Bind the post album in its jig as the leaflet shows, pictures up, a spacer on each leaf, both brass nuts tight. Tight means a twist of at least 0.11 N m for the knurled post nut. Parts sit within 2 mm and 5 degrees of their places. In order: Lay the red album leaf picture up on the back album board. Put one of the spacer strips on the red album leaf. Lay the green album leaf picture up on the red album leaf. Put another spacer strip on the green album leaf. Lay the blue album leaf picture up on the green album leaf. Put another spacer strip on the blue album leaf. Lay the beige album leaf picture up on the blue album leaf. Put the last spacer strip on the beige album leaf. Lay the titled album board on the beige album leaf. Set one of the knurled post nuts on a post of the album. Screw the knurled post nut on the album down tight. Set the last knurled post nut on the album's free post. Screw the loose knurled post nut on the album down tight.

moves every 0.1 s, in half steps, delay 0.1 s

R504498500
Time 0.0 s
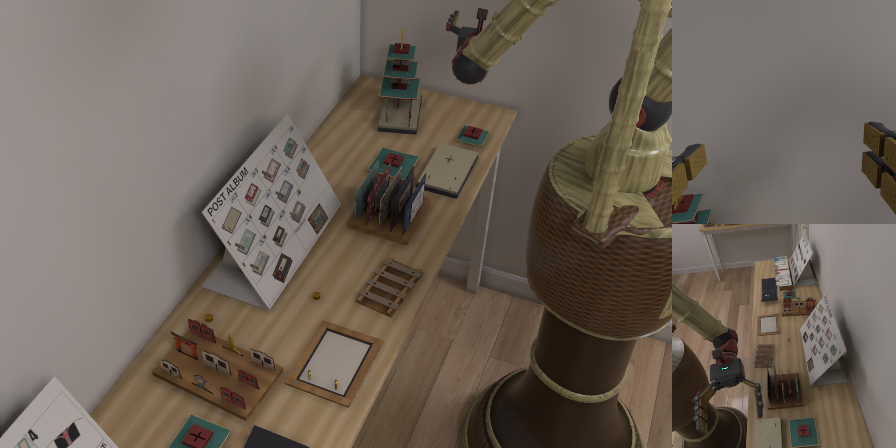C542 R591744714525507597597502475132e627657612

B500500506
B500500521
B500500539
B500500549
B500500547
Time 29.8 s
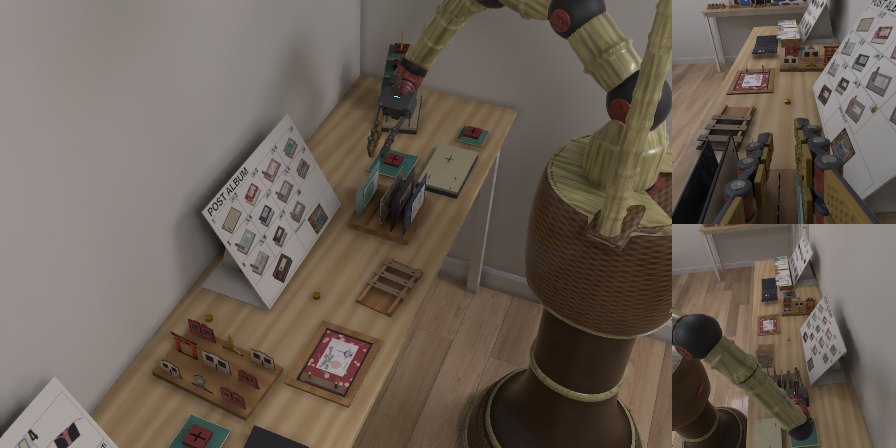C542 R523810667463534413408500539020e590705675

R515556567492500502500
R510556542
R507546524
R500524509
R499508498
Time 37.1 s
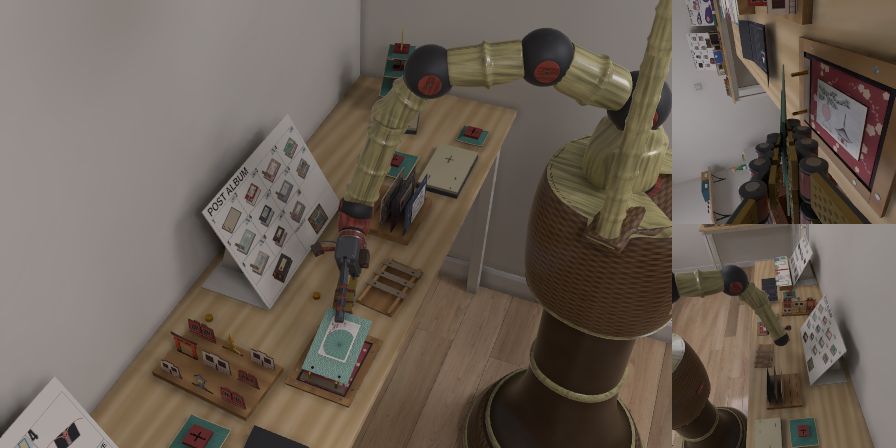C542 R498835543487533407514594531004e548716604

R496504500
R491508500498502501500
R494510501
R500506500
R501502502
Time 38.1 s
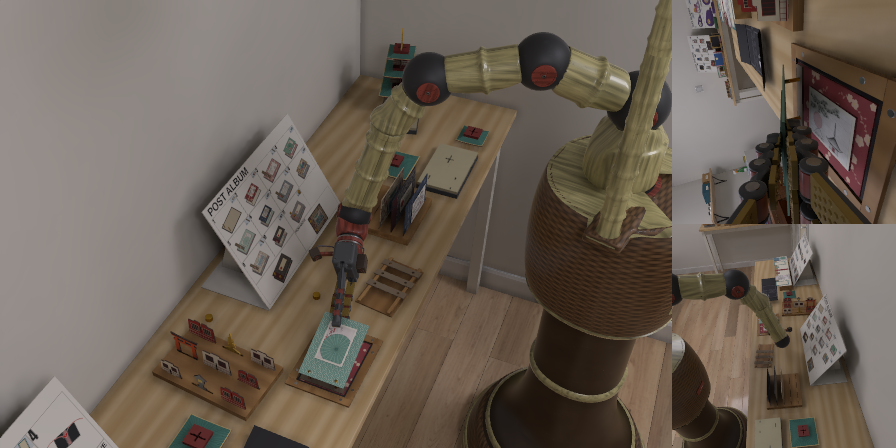C542 R497839543486532406514594530004e548720604

R502506499
R502512499
R502510499
hold
hold
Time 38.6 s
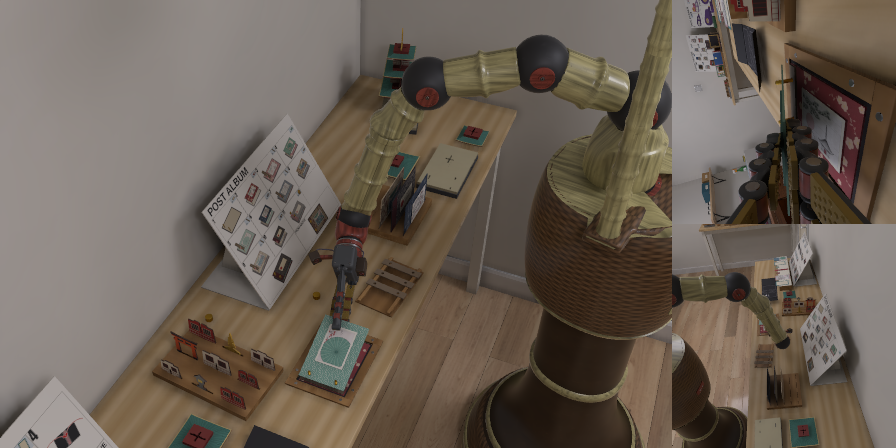C542 R497842543486532406514594530004e547723604

hold
R503496498498500501516
hold
hold
hold
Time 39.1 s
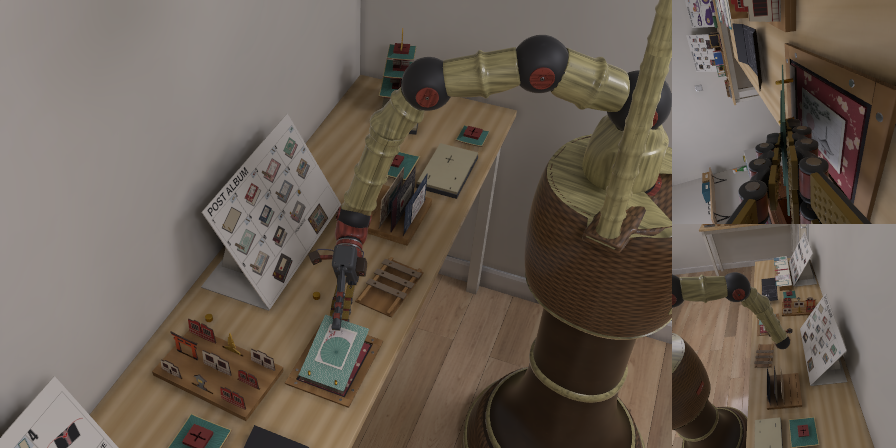C542 R497842543486532406514594530004e547723604

hold
R503496501
hold
hold
R504498502507502501500
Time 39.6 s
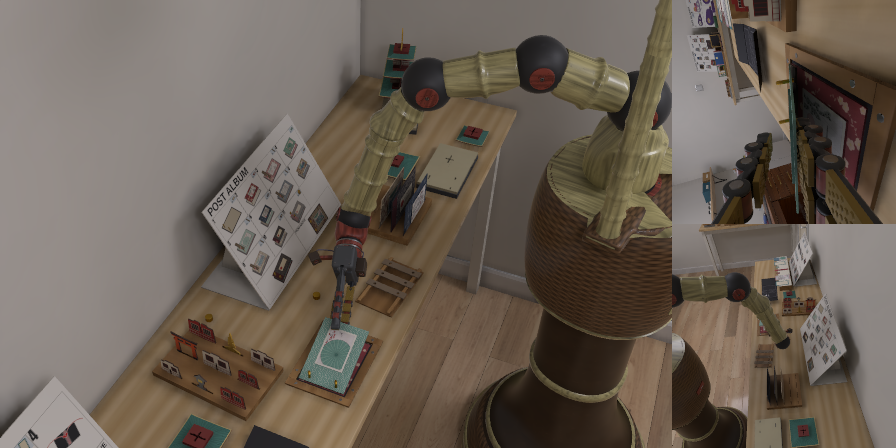C542 R497842543486532406514594530022e547723604

R506504506520506498500
R505508509528510496500
R507508508529510495500
R507510508530510497500
R504508507530510497500
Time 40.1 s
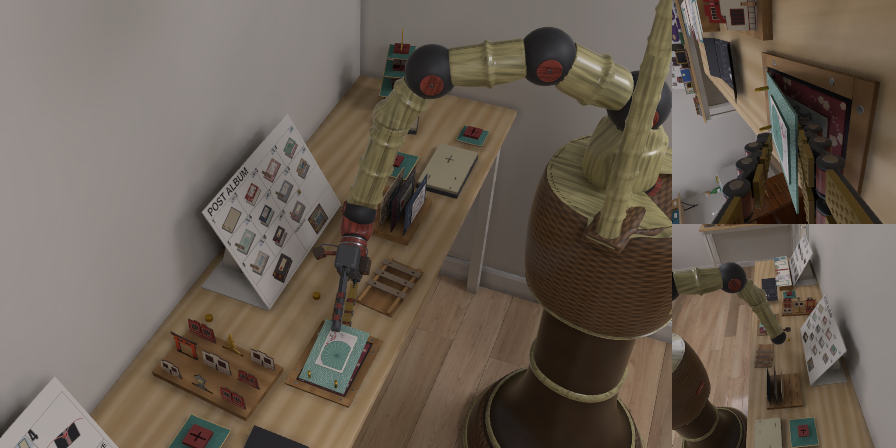C542 R497844544481549415519587546022e549714601

R504508507532510496500
R505508504531510494500
R505508504529510495500
R504508502530510497500
R504506502528510496500
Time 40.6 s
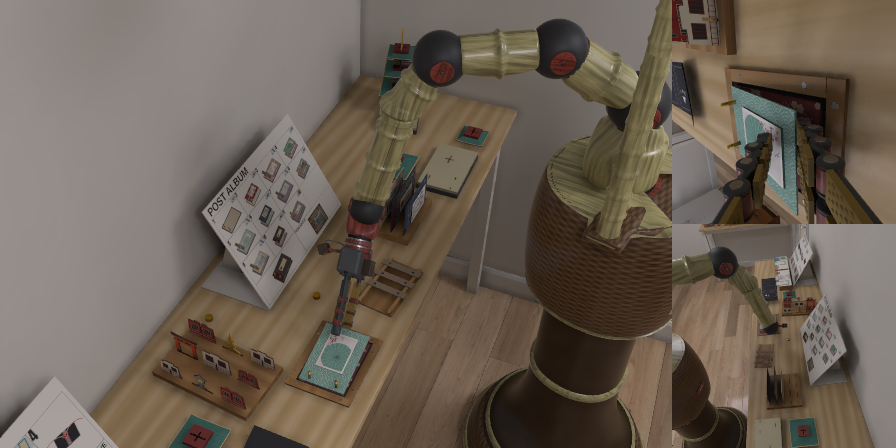C542 R497848546476570433527571565022e551702594

R503502501521508497500
R506500503
R509498511504500500500
R510496517
R509492520
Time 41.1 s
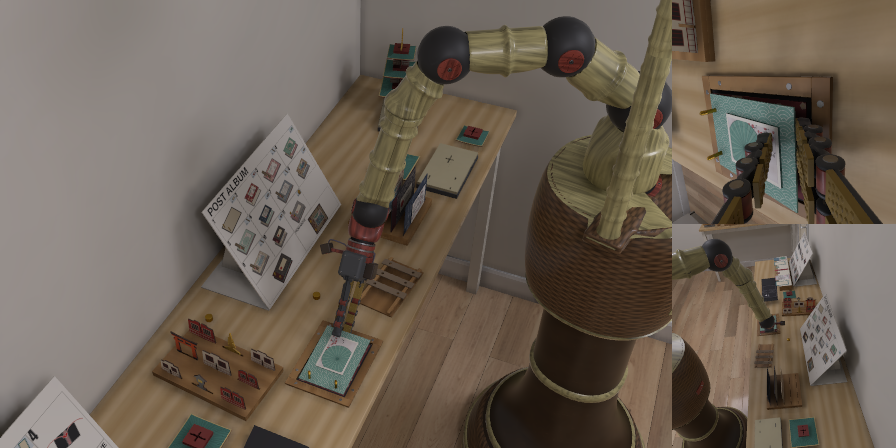C542 R498849547475579444531562572022e553697588

R511492515
R508494507
hold
hold
hold
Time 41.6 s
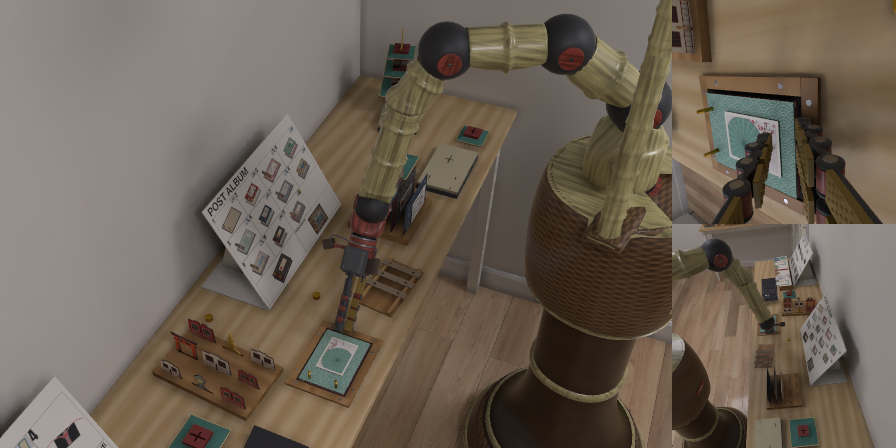C542 R499848550475579443531562572022e553696590

hold
R505496502
R506494503
hold
R504496502
hold
